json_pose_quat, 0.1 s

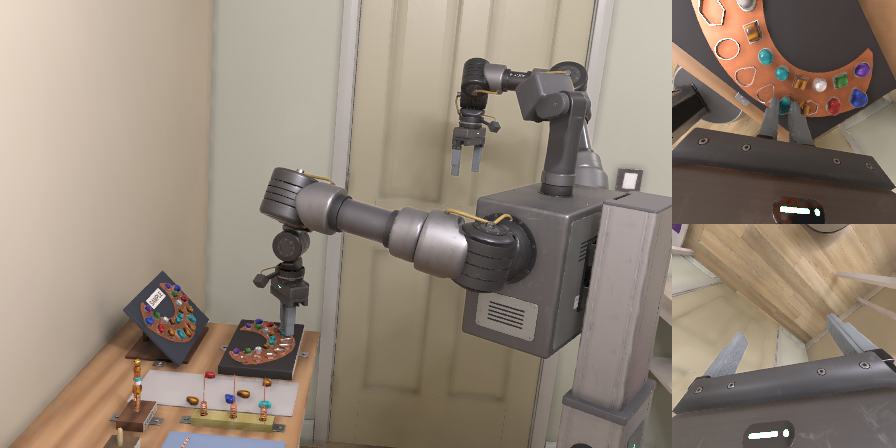R 476 -446 385, 0 0 -100, 0 100 0, 110. L 575 174 41, -1 0 -100, 92 -39 -1, 14. Base. Camera -429 1326 670, 59 -77 -23, -78 -62 7
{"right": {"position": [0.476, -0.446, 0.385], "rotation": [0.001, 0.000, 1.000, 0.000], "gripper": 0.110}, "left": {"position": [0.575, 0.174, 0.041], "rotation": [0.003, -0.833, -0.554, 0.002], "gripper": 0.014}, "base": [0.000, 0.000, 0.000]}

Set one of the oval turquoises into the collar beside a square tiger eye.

{"right": {"position": [0.479, -0.445, 0.384], "rotation": [0.000, 0.000, 1.000, 0.000]}, "left": {"position": [0.580, 0.174, 0.035], "rotation": [-0.001, -0.833, -0.554, 0.000], "gripper": 0.000}}
